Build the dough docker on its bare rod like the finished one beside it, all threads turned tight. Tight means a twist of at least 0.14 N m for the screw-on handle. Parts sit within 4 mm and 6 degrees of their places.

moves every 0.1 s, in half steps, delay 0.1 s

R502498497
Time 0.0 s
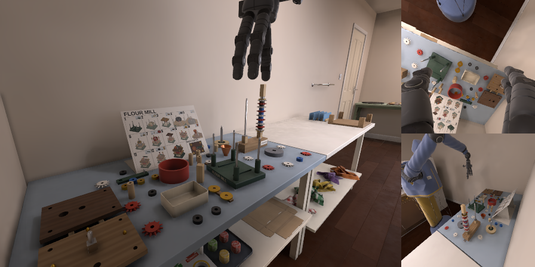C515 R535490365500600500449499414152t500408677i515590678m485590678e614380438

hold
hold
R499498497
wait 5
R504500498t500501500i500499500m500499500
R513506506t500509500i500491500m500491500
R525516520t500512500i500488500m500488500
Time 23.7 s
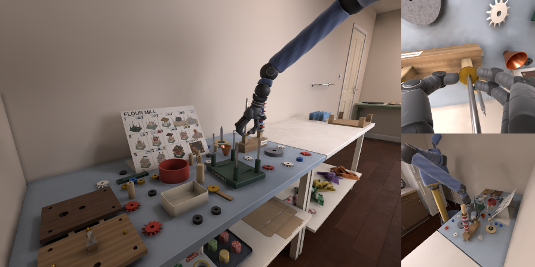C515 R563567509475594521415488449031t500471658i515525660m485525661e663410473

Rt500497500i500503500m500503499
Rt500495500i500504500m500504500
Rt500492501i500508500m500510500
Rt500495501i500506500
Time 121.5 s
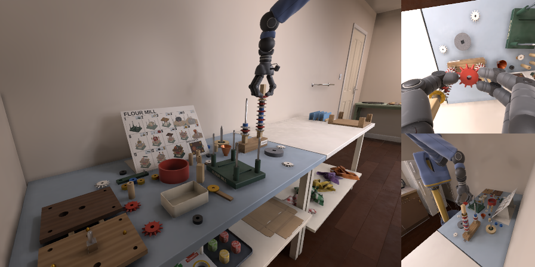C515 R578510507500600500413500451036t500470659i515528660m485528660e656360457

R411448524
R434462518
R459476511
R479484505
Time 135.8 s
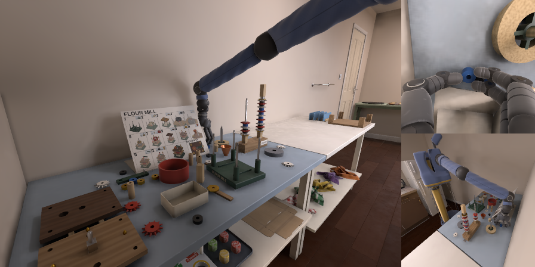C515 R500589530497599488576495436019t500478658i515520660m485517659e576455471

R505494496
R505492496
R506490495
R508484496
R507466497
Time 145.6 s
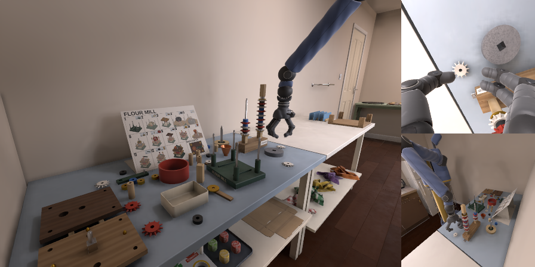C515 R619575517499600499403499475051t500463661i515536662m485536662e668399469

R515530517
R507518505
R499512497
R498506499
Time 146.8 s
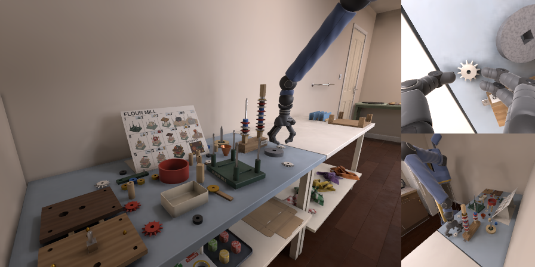C515 R622586521499600500403499477049t500464660i515535662m485535661e665407472

R498524496
R499518497
R499510497
R499504497
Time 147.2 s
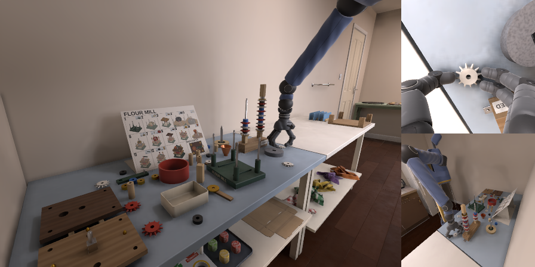C515 R622591520499600500403499477049t500464659i515535661m485535661e663412474

hold
hold
Rt500504499i500496499m500496499
Ri500495499m500495499
Rt500504499
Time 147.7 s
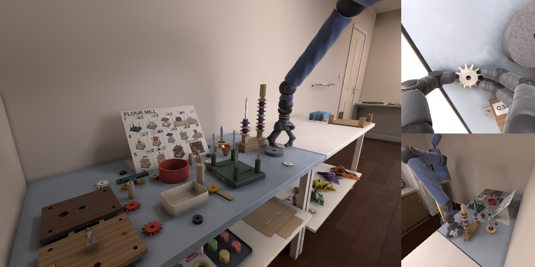C515 R622592520499600500403499477044t500466659i515533660m485532660e663412474

Ri500495500m500495500
Ri500495500m500495500
Ri500495500m500495500
Rt500505499i500498499m500498499
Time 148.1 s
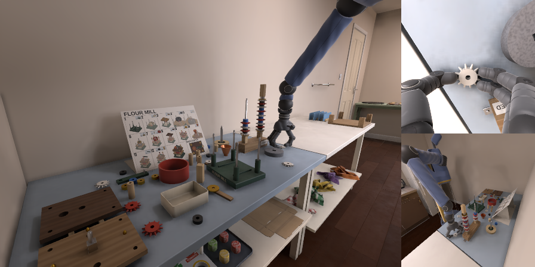C515 R622591520499600500403499477039t500467659i515529660m485529660e663412474

Rt500512496i500493497m500493497
Rt500515494i500491496m500491496
R499498497t500511496i500493498m500493498
Rt500508497i500495498m500495498
Rt500505498i500497499m500497499
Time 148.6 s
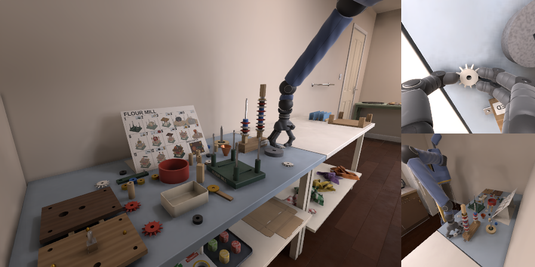C515 R622591520499600500403499477035t500470659i515528660m485528660e663412474

Rt500503499i500499500m500499500
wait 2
R499498497
R499496497
R499492497
R498488499m500498499
R498472499i500498499e500498500
R498456496e505484496
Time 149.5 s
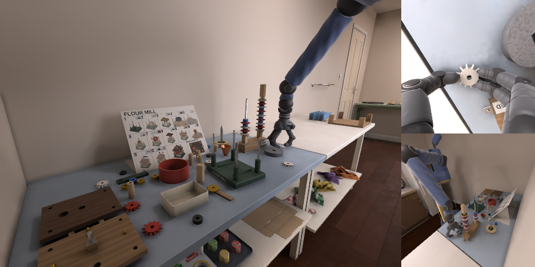C515 R622590520499600500403499477036t500470659i515528660m485528660e663411473

R497440491e510472492
R497430483500498500500e512462489
R494418477500496500500e516450484
R487408469500494500500e516442480
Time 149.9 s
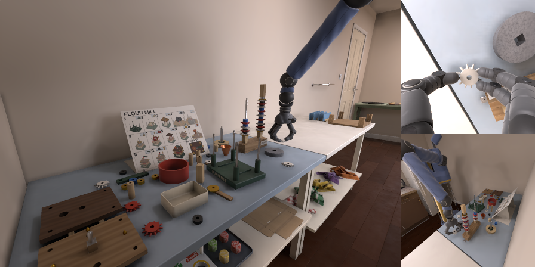C515 R622579519500600500403500477036t500470659i515528660m485528660e668403470

R474398468498494499500e509438480
R462392471498492499500
R448390477500490500500
R439390480499488502500
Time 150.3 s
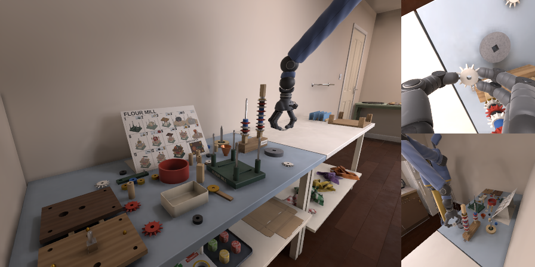C515 R617558513500600500404500472036t500470659i515528660m485528660e672387465

R434390484497488501500
R430390486498488499500e476452489
R426392488498488499500e475458490
R421396492499488502500
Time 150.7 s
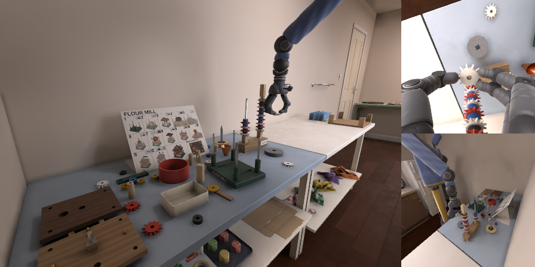C515 R604535509500600501407500463036t500470659i515528660m485528660e670374460

R414404495497488501500
R407410497498490499500
R401418503500490500500
R399430506499492502500
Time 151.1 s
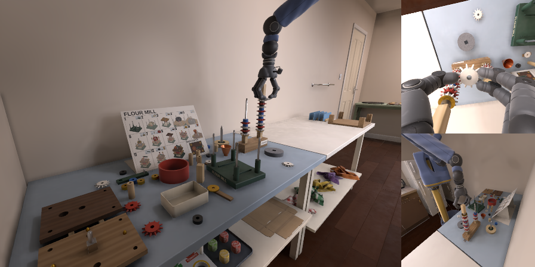C515 R587514509500600500410500456036t500470659i515528660m485528660e663364458

R407444509499494502500
R418458510500494500500
R441474508500496500500
R463484504
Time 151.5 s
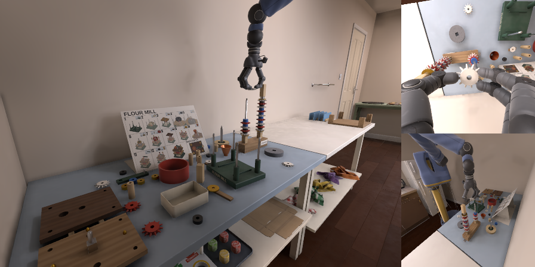C515 R568502511500600500413500451036t500470659i515528660m485528660e652362460

R479490503
R488492499
hold
R498496499
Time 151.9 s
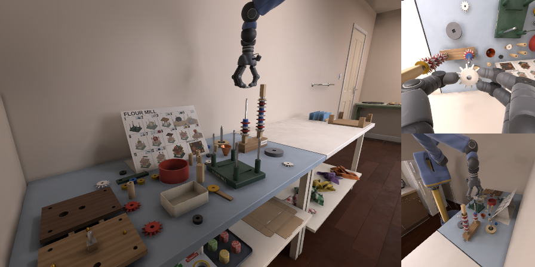C515 R562500512500600500413500450036t500470659i515528660m485528660e647362461

hold
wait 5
R501496498
hold
hold
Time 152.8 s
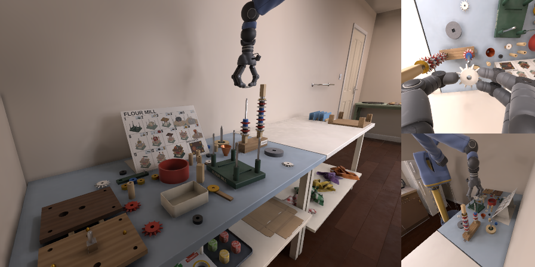C515 R562500512500600500413500451036t500470659i515528660m485528660e647362461

hold
R503514492
R505530489
R506542487502500501500
R507546486
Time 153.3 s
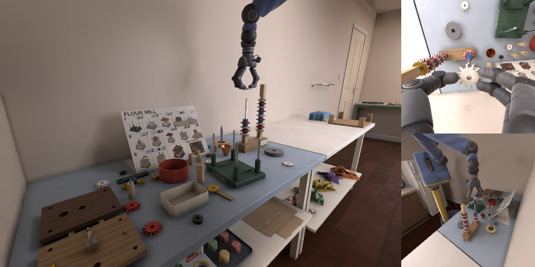C515 R562504511500600500413500450036t500470659i515528660m485528660e647364462

R506542487
R504534491
R502528494
R502524497e493526514
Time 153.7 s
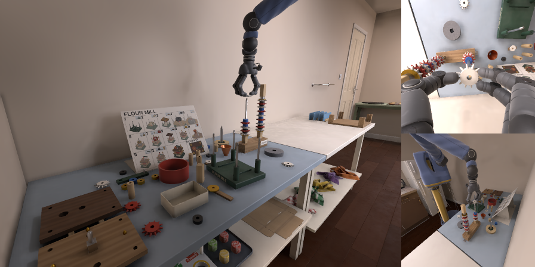C515 R563514509500600501413500451036t500470659i515528660m485528660e647368464

R501520498
R501518498
R499514497
R499508497503500502500
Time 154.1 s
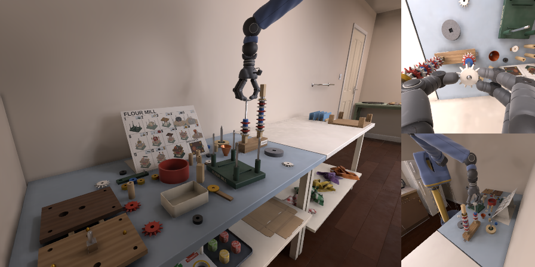C515 R564518509500600501413500451036t500470659i515528660m485528660e647371465

R501504496511500512500
R503502495519500522500
R506500495525500527500
R506500495526500530500
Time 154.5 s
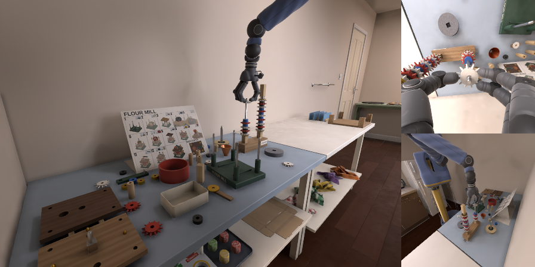C515 R563520509492599508413497450036t500470659i515528660m485528660e654371464

R503500495526498530500
R501502496522500527500
R499514497508500513500
R498528499492500497500
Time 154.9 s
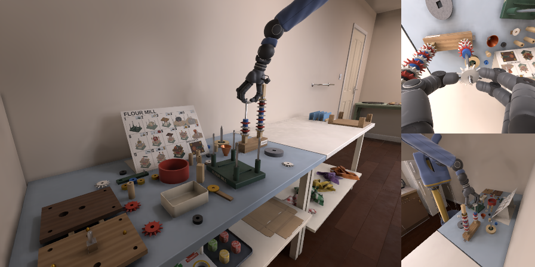C515 R564520509473593524415488449035t500470658i515529660m485527659e670373460

R496550499491498492500
R494566498
R498566496e476546527
R502556494
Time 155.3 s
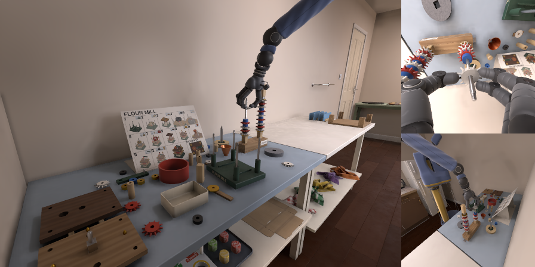C515 R563532509475595521415488449035t500471658i515529660m485526659e664380465

R503544495
R501530498
R499516497
R498506496t500501499i500497499
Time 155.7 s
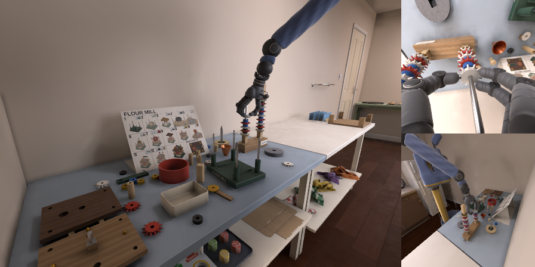C515 R564541509475594521415488449035t500471658i515529660m485526659e662384467

R499500497t500501500i500499500
Rt500499500i500501500m500501500
Rt500498500i500503500m500502500
Rt500496500i500504500m500504500
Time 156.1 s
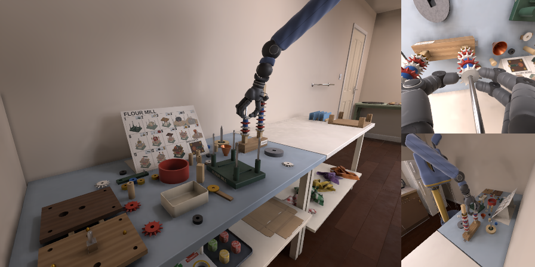C515 R564542509475594521415488449035t500470659i515530660m485526659e662384467

Rt500495500i500505501m500505500
Rt500491506i500507506m500509506
Ri500505505m500508506
Rt500496504
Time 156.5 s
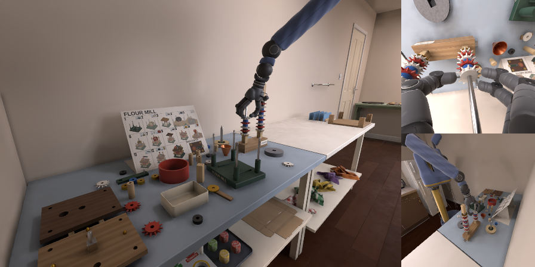C515 R564542509475594521415488449050t500463662i515537664m485534662e662384467

hold
hold
hold
hold
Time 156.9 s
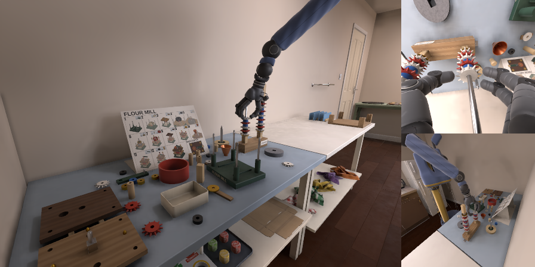C515 R564542509475594521415488449054t500461664i515538665m485537665e662384467

hold
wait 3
R497498498
hold
hold
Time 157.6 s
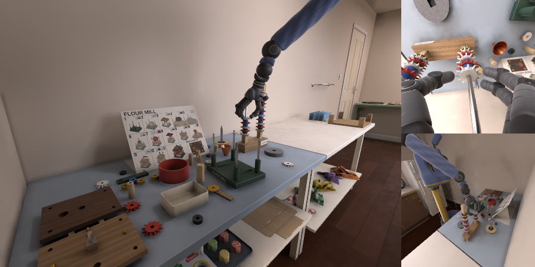C515 R563542509475594521415488449054t500461664i515538665m485537665e662384467

hold
R504486491
R510476482
R520478468
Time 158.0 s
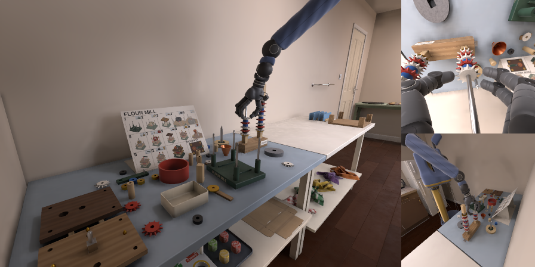C515 R564541508475594521415488449054t500461664i515538665m485537665e662384467

R526490455
R530494445
R528492444497502501500t500502497i500496495m500496495e524496490
R521472459494504498500t500509496i500495498m500496498e518488488
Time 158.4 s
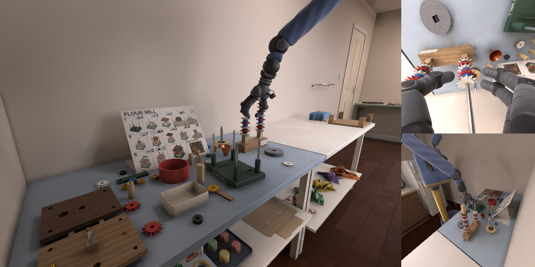C515 R569539499475594521415489449054t500461664i515538665m485537665e667380464

R509450477492506494500t500505499e508478488
R494426498488508492500t500499499i500498498m500498498e488466489
R481410516483510489500t500504497i500498497m500497497e471460492
R470400533481514485500t500500497e451462501
